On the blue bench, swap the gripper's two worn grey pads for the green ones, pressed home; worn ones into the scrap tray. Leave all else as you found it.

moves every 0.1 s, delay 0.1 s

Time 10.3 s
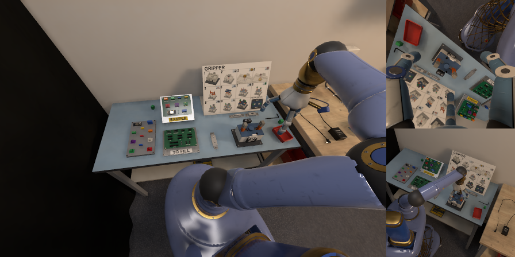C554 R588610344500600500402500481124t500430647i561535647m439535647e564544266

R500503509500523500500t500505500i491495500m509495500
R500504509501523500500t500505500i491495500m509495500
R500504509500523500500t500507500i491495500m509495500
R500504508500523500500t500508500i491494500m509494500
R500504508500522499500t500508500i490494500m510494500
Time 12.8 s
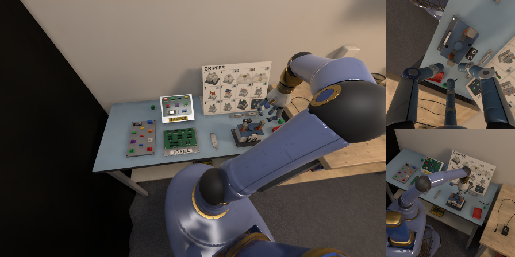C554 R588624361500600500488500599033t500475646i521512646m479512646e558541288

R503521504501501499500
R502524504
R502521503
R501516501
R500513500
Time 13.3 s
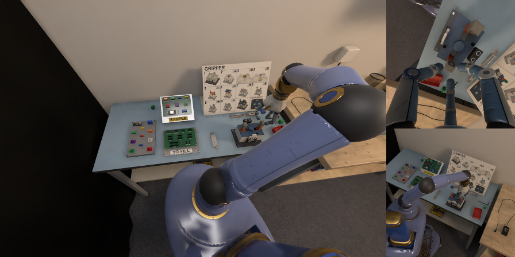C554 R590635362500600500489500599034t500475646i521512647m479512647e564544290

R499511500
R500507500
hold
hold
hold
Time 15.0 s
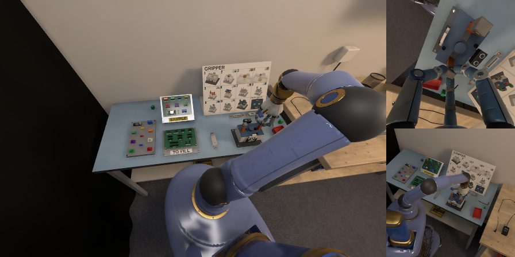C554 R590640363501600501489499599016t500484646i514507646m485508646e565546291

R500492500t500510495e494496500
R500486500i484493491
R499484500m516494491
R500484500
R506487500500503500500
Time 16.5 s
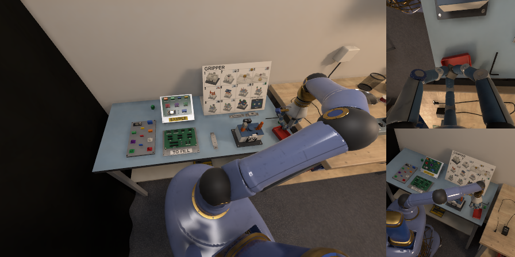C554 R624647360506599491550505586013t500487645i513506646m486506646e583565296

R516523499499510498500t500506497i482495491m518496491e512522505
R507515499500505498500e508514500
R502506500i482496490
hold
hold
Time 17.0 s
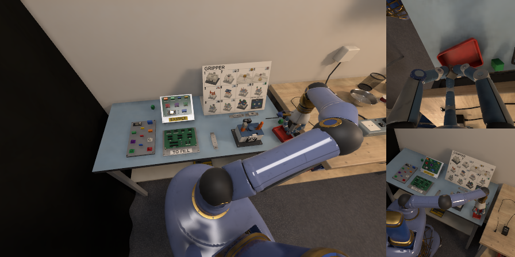C554 R633657359506599488565505576013t500487645i514506646m486507646e589575298

R500500500i482496491
R500504500
R501510499t500505498m518496491
R501514499
R500514500
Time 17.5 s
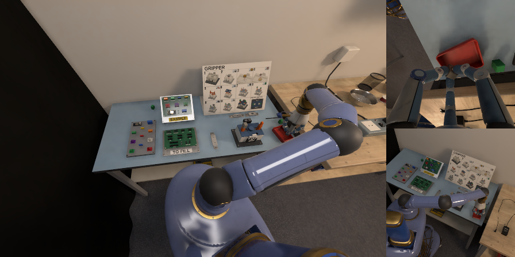C554 R633659359507599488564505576013t500487645i514507646m486507646e590576298

R500513500
R500512500
R500508500i482497491
R500503500
Rt500504498
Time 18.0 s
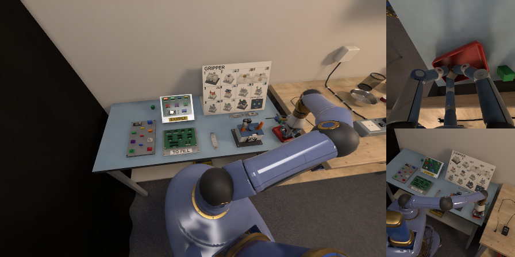C554 R633666359507599488564505576013t500487645i514507646m486507646e591579299

Rm518497491
Ri481497491
Rt500502499i490498496m510498496
Rt500499500i500499500m500499500
Ri501500500m499500500
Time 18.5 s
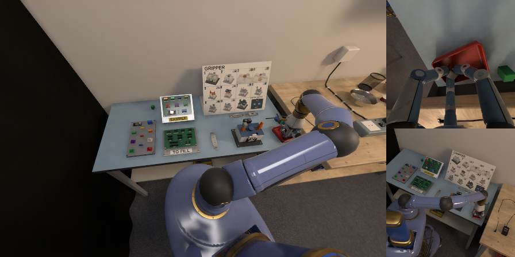C554 R633666359507599488564505576014t500487645i514507646m486507646e591579299

Rt500498500i501501500m499501500
Rt500498500i501502500m499501500
Rt500497500i502502499m498502499
hold
Rt500498500
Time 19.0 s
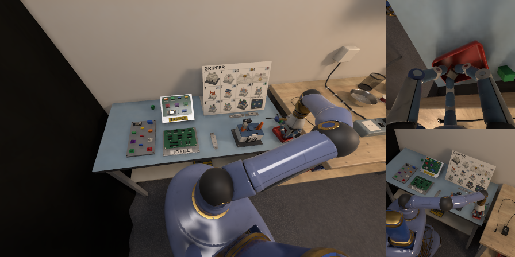C554 R633666359507599488564505576020t500483645i517509646m483509646e591579299

Rt500497501i502501501m499501501
Rt500497501i501502501m499501501
R500495500t500497501m499501501
R500487500i501501500
R500480503500503500500
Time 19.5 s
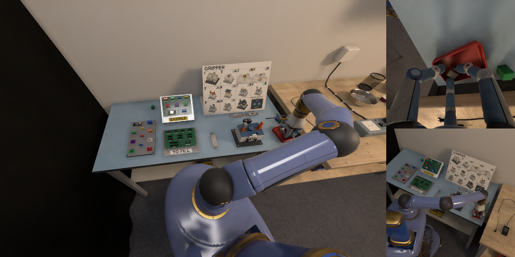C554 R633665359507599488564505576026t500479646i518511646m481510646e591579298

R501477509502508501500m500501500
R502479518504515501500
R504482527506523500500
R504487533508528499500
R504492535509529499500
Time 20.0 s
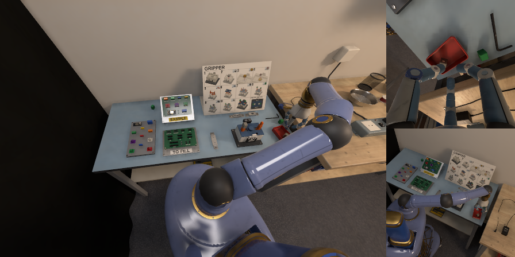C554 R635654368504600494583500556027t500479646i519511646m481511647e589578303

R505497534508527498500
R505503534507525497500
R504508528505520497500
R503513516504512498500
R503512507502506498500
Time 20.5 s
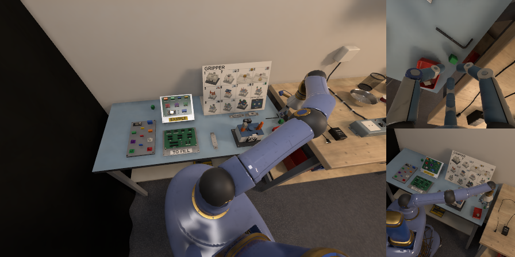C554 R637655385506600504599493514027t500479646i519511646m481511647e586585316

R501506502
hold
hold
hold
R501508500t500496500i503502500m497502500
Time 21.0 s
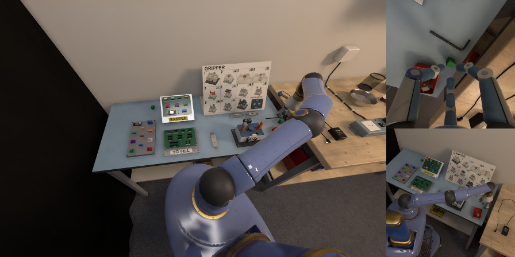C554 R638657386508600504599492510027t500479646i519511646m481511647e586587317

R502516500501500500500
R503519501
R502518501
R501515501
R501513500
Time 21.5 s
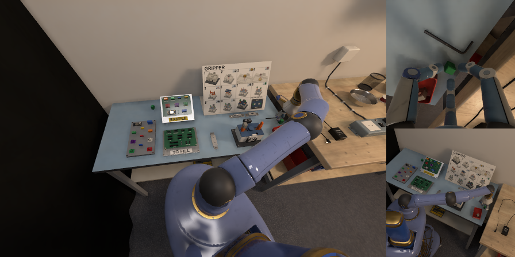C554 R639666386508600505599492510034t500475646i522513646m479513647e588590317

R501508500
hold
hold
hold
Rt500504500i496498500m504497500
hold
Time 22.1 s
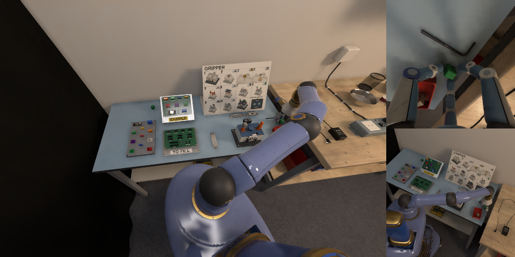C554 R639668387508600505599492510034t500475646i522513646m479513647e588592318

Rt500504500m504497500
Rt500504500i496498500m505497500
Rt500504500i496498500
Rt500504500i496498500m505498500
Rt500504500i496498500m505497500
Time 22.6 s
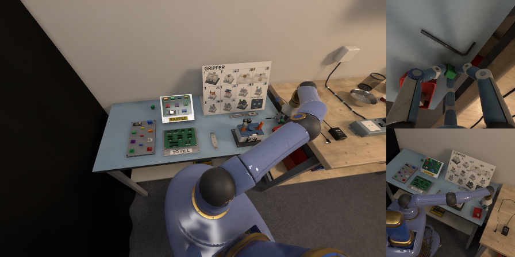C554 R639668387508600505599492510021t500482646i516510647m485509647e588592318

Rt500501499i497498498m504498498
Rt500504498i493496496m507496495
Rt500507496i489494494m511494493
R499495500500499500500
R498486499500497500500t500507497
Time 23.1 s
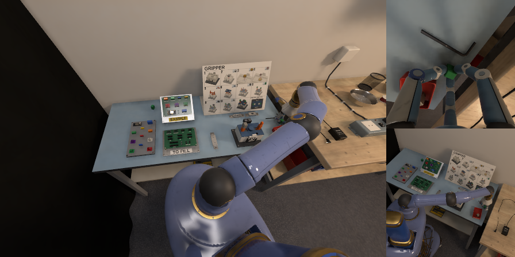C554 R639668386508600505599492510017t500483646i515508646m487507646e588592318

R493475496500492500500
R483467491500483501500
R475463486499475501500
R470465483499470501500
R469468483499468501500
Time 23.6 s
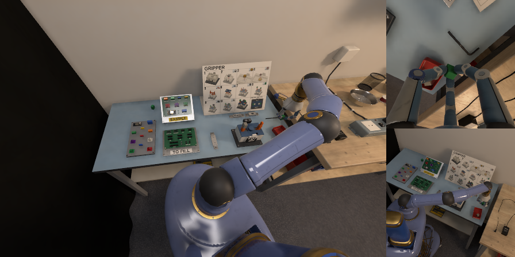C554 R631653382506600507592492539016t500484645i515508646m487507646e588580310

R469472483499468502500e494473475
R469474484498468502500
R469475484498467501500
R469476484499468501500
R468476482498468501500
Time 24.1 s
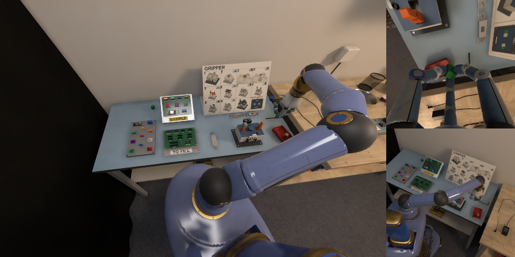C554 R615639375502600507558493581016t500484645i515508646m487507646e584566295

R465477481498467501500
R462477481498468502500
R463480481498472502500
R468486483499478501500
R477496488499485501500
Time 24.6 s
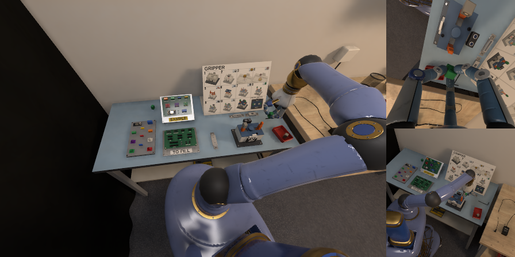C554 R594626364499600505499495600016t500484645i515508646m487507646e579557283

R487505493499492501500
R495508498
R499505499500499501500
R499501500i490496495m511496495
hold
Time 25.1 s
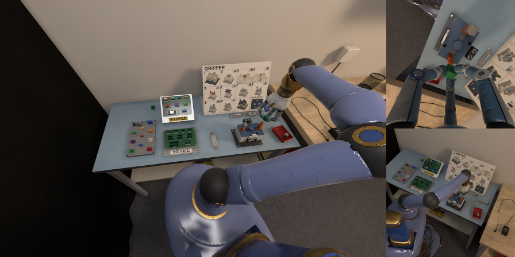C554 R589628361497600504488495599016t500484645i515508646m487507646e578555279

hold
hold
R502504502501502501500
R503507504502504501500
R502505503
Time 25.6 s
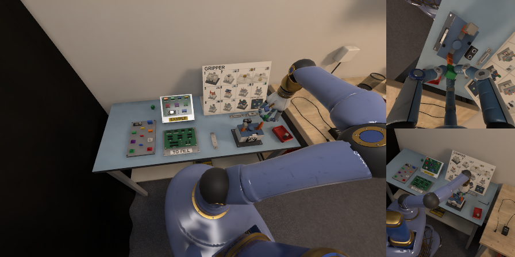C554 R590629362497600506490494599016t500484645i515508646m487507646e578556279

hold
hold
hold
R499506500
R499511499501500499500
R500511499
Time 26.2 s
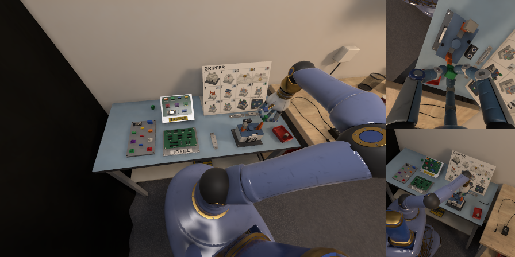C554 R590631363497600506492493599016t500484645i515508646m487507646e579557279

R500509500
R499508500
R500507500
R500504500i489497495
hold
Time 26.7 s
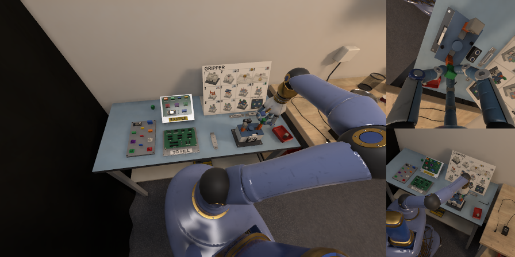C554 R590636362497600507492493599016t500484645i515508646m487507646e580558279

hold
R500503500t500508496i486494493m514494492
R500507500t500516491i477488485m524488484
R500509500t500523486i469484477m532484476
R500508500i469484477m532484476
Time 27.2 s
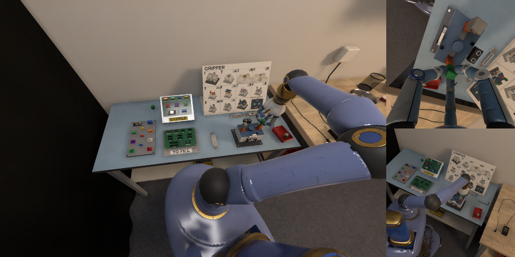C554 R590638362498600507492493599016t500485645i514509646m487507646e581558279

R500507500t500519489i469486477m532486476
R500508501
R500508501i469487477
R500509501
R500510501
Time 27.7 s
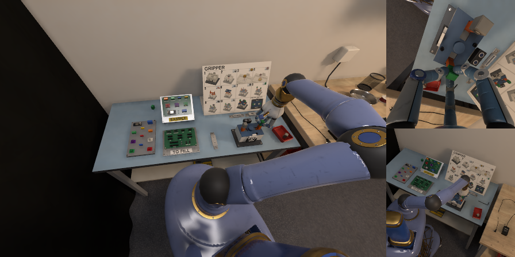C554 R590641363498600508492492599011t500488643i514506645m487506645e582559280

R500510501t500519488i471485478m530484476
hold
hold
R500504501
R500499501
R500498501
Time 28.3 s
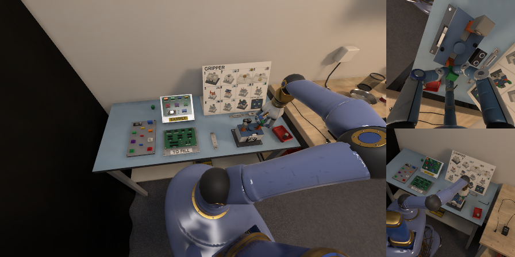C554 R590642363498600508492492599011t500488643i514505644m487505644e582559280

R500497501
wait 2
R500499501t500515491i477489485m524489484
R500500501t500505498i491496496m509496496
Rt500499500i501500500m499500500
R500499500t500499500i501501500m499500500
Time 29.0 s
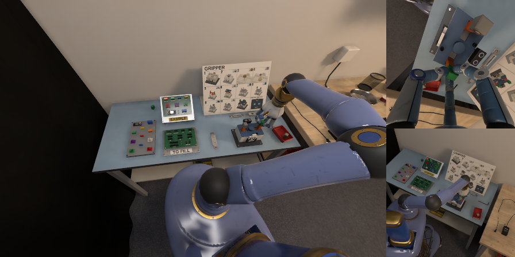C554 R590641362498600507492493599013t500486644i515505645m487505645e581559280

R500492500t500499499i501501499m499501499
R498482500t500499499i501501499m499501499
R492477500499500500500t500495500i503503500m495504500
R484477498498500499500t500493502i504505501m494506501
R468482496497499499500t500493503i504505502e486485500
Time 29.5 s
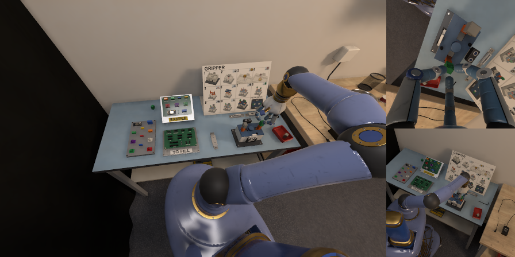C554 R588635362498600507492493599019t500483644i517507644m484506645e579556279

R455488494496499498500m497504501e484484501
R456499495497499498500t500497501i502502501e485486504
R464509496497499499500
R479516498
R491519499
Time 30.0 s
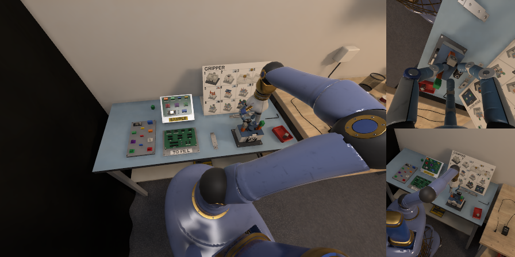C554 R568632360501600501490499599033t500475646i521512646m479512646e571549281

R498519500
R500516500
R500509500
R500503499
hold
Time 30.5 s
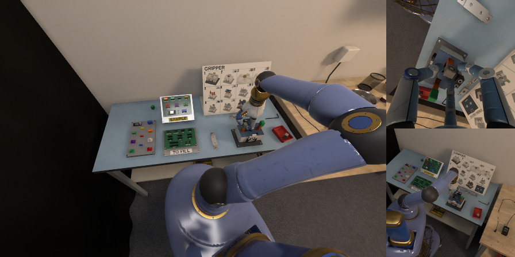C554 R566640360501600501490499599033t500475646i521512646m479512646e573550283

hold
R500499500t500502500i498499500m501499500
Rt500505500i496498500m503498500
R499499500
Rt500505500i496498500m503498500
Rt500505500i496498500m503498500
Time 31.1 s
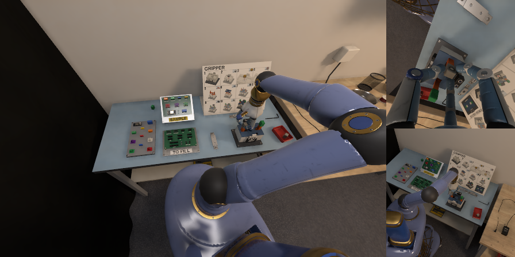C554 R566640360501600501490499599026t500480646i518510646m481510646e573550283

Rt500504500i496498500m503498500
Rt500505500i496498500m504498500
Rt500499500i496498500
Rt500501500i499500500m501500500
Rt500506497i493496496m507497496
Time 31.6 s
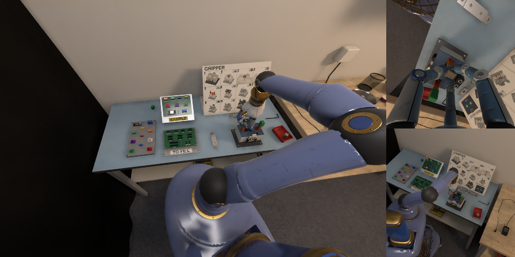C554 R566640360501600501490499599018t500483647i514508647m484509647e573550283

Rt500512495i488493493m513493493
Rt500513493i484491490m516491491
R500498500t500512494
R500495501
R500489501
R500484500i485493492m515493492
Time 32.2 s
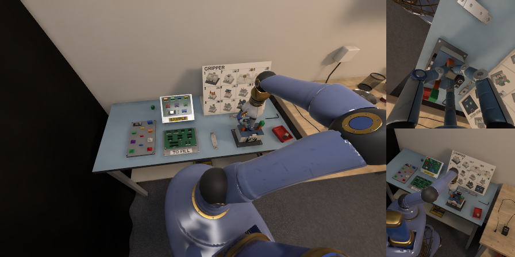C554 R566639360501600501490499599014t500487646i513506646m485507646e572550283

R500482500500499500500
R503482501t500507497i490496495m510496495
R514483502499497499500
R526485504499494499500
R539491506500491499500i489495494m512495494
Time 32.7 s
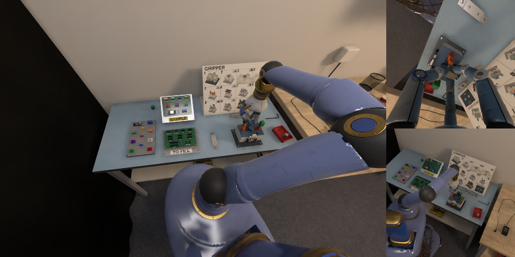C554 R569630360501600501487500599014t500487646i513507646m485508646e571548281

R548497507500489498500t500509495i487494493m513494493
R551503508500487497500t500510495i485493492m515493492
R551507508501486496500m516492492
R551511508501485496500
R551514507501485496500
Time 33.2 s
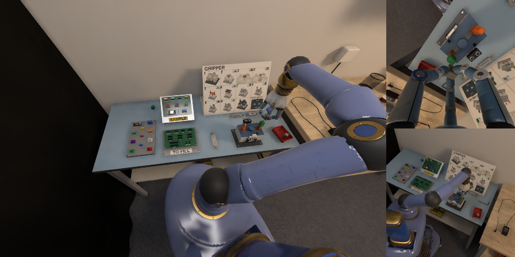C554 R594629363504600501467500594014t500487645i513507646m485508646e580557283

R549517507501485496500
R548521507502485496500
R546525507502485496500
R543529507502486496500
R536535505502488496500
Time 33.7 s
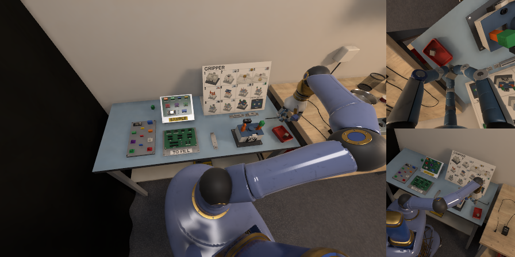C554 R620639367508600505442501581014t500487646i513507646m485508646e589571287

R526537504502490497500
R515531503501493497500
R506523501
R501512501501499499500i484493491m516493491
R500504500
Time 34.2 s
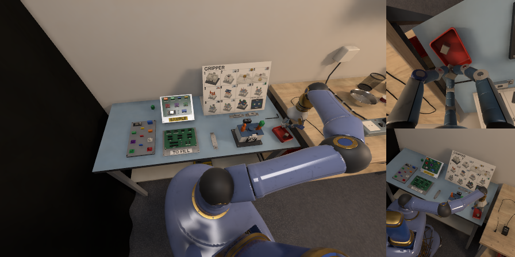C554 R633656368511599508430502571014t500487646i513507646m485508646e594583289

hold
hold
R499506500
R498513500
R499515499
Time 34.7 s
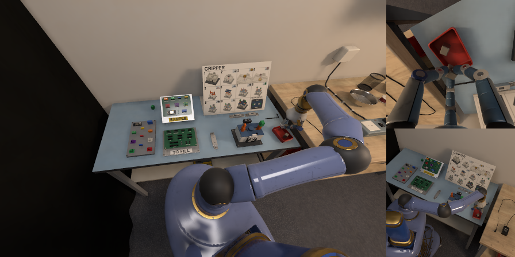C554 R633658368511599509430502571014t500487646i513507646m485508646e595584289

R500514499
R500512500
R499510500
R499506500
hold
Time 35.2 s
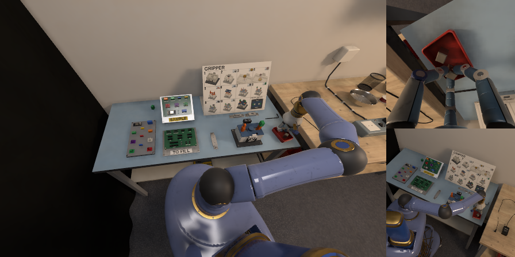C554 R632665368511599509430502571014t500487645i513507646m485508646e596587289

hold
Ri484494491
Rt500507497i487496494m512495494
Rt500502499i496498498m504498498
Rt500499500i501500500m499500500
Rt500499500i501500500m499500500
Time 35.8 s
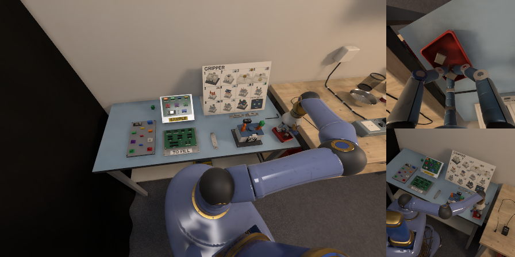C554 R632666368511599509430502571015t500487646i513507646m485508646e596587289

Rt500498500i501501500m499501500
Rt500498500i502501500m499501500
Rt500497500i503502500m497502500
Rm498502500
Rt500496500m499501500
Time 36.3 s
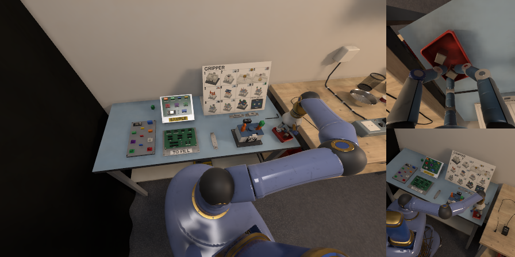C554 R632666368511599509430502571021t500483646i516509646m482509646e596587289

Ri501501500
R500498500t500497500i501501500
R500490500
R499482501
R492477505500501500500
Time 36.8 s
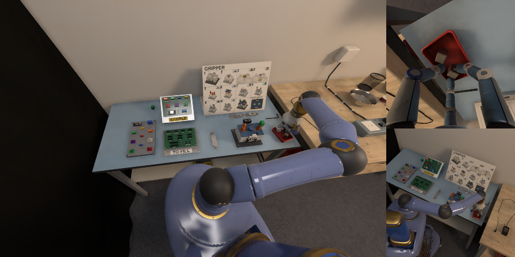C554 R632664368511599509430502571027t500479646i518510646m481510646e596586289

R484475510500502501500
R471476513500503502500e494488504
R458478514501505502500
R452481513501506502500
R450484512501506503500
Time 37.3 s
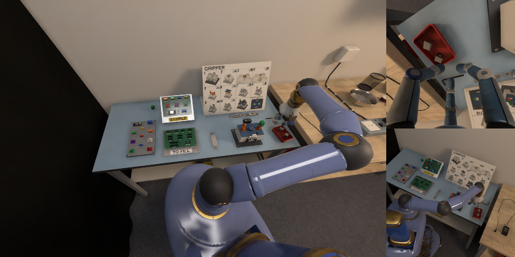C554 R620652374510599509433500574027t500478646i519510646m481510646e592578290

R449486511501506504500
R448487510502506504500
R448488509502507504500
R447489508502507504500
R447490508502507504500
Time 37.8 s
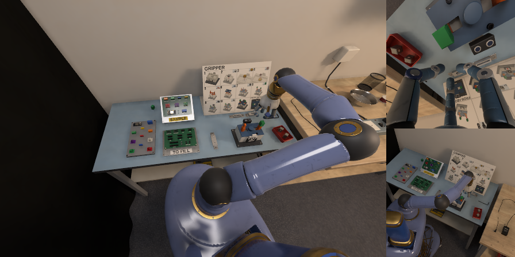C554 R593644380506599511443494582027t500478646i519510646m481510646e587568293

R447491508502508504500
R447492508502508504500
R447492508502508504500
R447493508502508504500
R447494507503508504500
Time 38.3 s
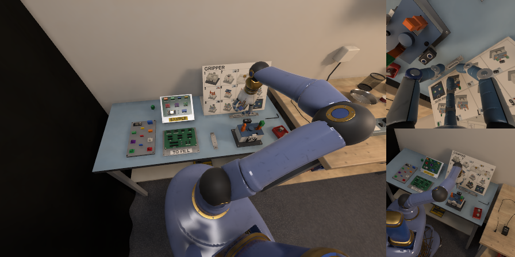C554 R564639385503599514456488589027t500478646i519510646m481510646e579560298

R447494507503508503500e484490513
R447494507503508503500
R447495507503508504500
R447496507504508504500
R447496507504508503500
